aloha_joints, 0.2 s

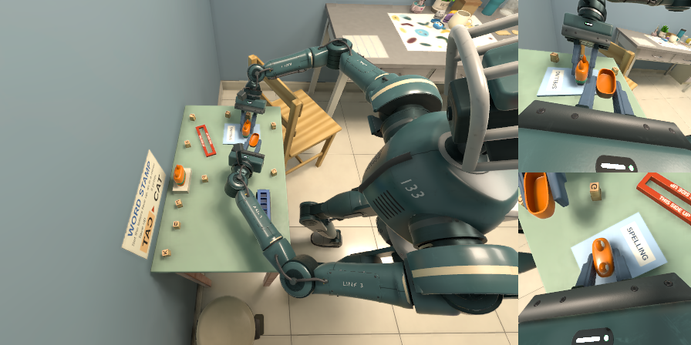R joints 69 70 -78 86 -62 66 -71, 483 -330 30, 13 58 -81, 98 -22 0, 28. L joints 57 -1 -68 62 -58 49 -77, 450 -232 75, -21 -95 -22, -98 22 -1, 28. Torso joints 311. Base. Camera 429 281 744, 0 -50 -86, -100 -4 3
[0.990, -0.017, -1.180, 1.087, -1.017, 0.849, -1.338, 0.25, 1.202, 1.220, -1.370, 1.507, -1.083, 1.157, -1.245, 0.26, 0.311, 0.000, 0.000, 0.000]

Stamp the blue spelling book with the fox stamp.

[0.991, -0.016, -1.180, 1.090, -1.017, 0.848, -1.335, 0.00, 1.216, 1.224, -1.366, 1.519, -1.095, 1.174, -1.221, 0.00, 0.311, 0.000, 0.000, 0.000]
